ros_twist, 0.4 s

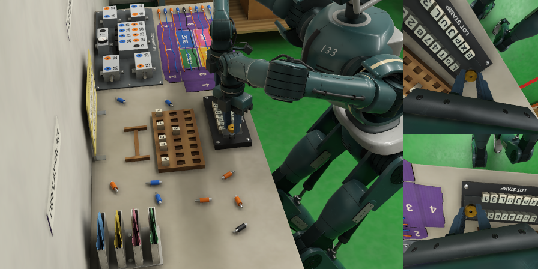R 321 -219 59, 0 0 -100, -13 99 0, 25. L 356 -22 61, 0 2 -100, -48 88 2, 25. Base. Camera 830 1209 1083, -23 -75 -62, -95 31 -2

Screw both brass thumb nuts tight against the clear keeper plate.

right_twist: {linear: {x: 0.000, y: -0.001, z: 0.000}, angular: {x: 0.02, y: 0.01, z: -1.94}}
right_gripper: {position: 0.000}
left_twist: {linear: {x: 0.000, y: -0.001, z: -0.003}, angular: {x: -0.01, y: 0.02, z: -1.96}}
left_gripper: {position: 0.000}
cmd_vel: {linear: {x: 0.000, y: 0.000}, angular: {z: 0.000}}
